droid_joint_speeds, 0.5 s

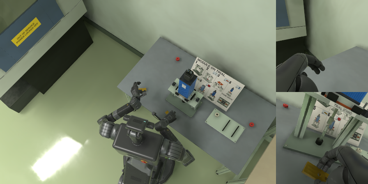R joints 3 20 -52 129 -33 -99 84, 334 -109 70, 27 9 -96, 81 -57 17, 21, tips 14 29 124, 24 65 125, 6 65 124, -10 43 56, -22 42 51. L joints 15 26 -37 124 -22 -86 102, 473 168 158, 60 -25 -76, -59 -79 -20, 61, tips 15 -9 125, 23 -85 126, 6 -85 125, -10 -40 66, -22 -39 59. Torso joints 325. Base. Camera -226 -245 2026, 32 21 -92, 32 -94 -10

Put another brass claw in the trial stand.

[0.00, 0.00, 0.00, 0.00, 0.00, 0.00, 0.00, 0.94, 0.000, 0.000, 0.000, 0.000, 0.000, 0.000, 0.000, 0.000, 0.000, 0.000, 0.000, 0.000, 0.000, 0.000, 0.000, 0.20, 0.18, -0.05, -0.31, 0.58, 0.16, -0.50, 0.36, 0.000, 0.000, 0.000, 0.000, 0.000, 0.000, 0.000, 0.000, 0.000, 0.000, 0.000, 0.000, 0.000, 0.000, 0.000, 0.000, 0.000, 0.000, 0.000]
